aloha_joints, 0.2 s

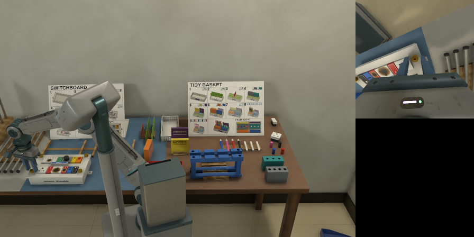R joints -40 40 24 72 -17 71 -81, 420 491 75, 0 0 -100, 57 82 0, 32. Torso joints 319. Base. Camera -884 160 1064, 81 -24 -54, -30 -95 -2
[-0.692, 0.706, 0.426, 1.249, -0.289, 1.243, -1.413, 0.29, 0.319, 0.000, 0.000, 0.000]

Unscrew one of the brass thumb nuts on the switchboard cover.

[-0.763, 0.691, 0.304, 1.247, -0.207, 1.232, -0.896, 0.29, 0.319, 0.000, 0.000, 0.000]
